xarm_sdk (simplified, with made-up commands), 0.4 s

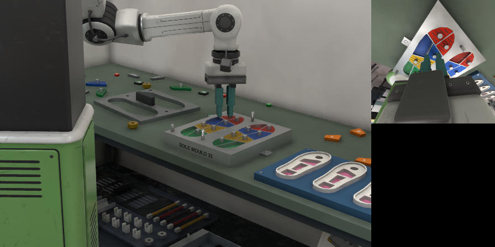R 456 -351 65, -7 -1 -100, 13 -99 0, 17. Base. Camera -972 -242 531, 94 -1 -33, 0 -100 1
arm.set_servo_cartesian([456.0, -350.6, 65.1, 180.0, 3.8, 7.2])
arm.set_gripper_position(152)
base.move(0.0, 0.0, 0.0)

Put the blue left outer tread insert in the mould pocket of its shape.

arm.set_servo_cartesian([508.4, -306.3, 94.6, 179.8, 3.3, 9.9])
arm.set_gripper_position(433)
